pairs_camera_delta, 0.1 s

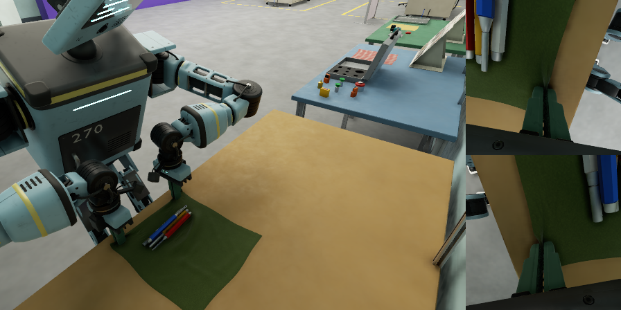R -304 223 767, 2 82 58, 82 32 -48, 4. L -179 124 904, 1 82 57, -81 -33 48, 4. Base. Camera 1438, -1 -81 -58

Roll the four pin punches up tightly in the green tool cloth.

R: position x=+1 y=+2 z=+0 rotation rx=+0.0 ry=-0.1 rz=+0.2 grip=+3 | L: position x=+1 y=+2 z=+1 rotation rx=+0.2 ry=-0.1 rz=+0.0 grip=+3 | base forward=+0 left=+0 turn_left=+0.0
